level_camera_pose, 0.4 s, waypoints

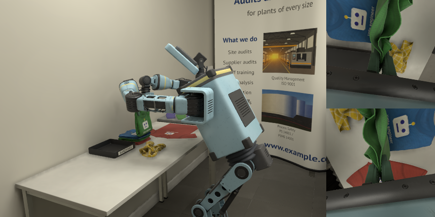R -135 394 1976, 1 98 -21, -86 12 50, 6. L -190 400 1881, 20 98 8, 85 -13 -51, 7. Base. Camera 616, -1 19 98, 100 4 0
R466598744501598479414512550006 L453600720520598508585487449007 B500500500

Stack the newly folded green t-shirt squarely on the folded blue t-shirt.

R448616754493598484414502551005 L435618731512598513586496448006
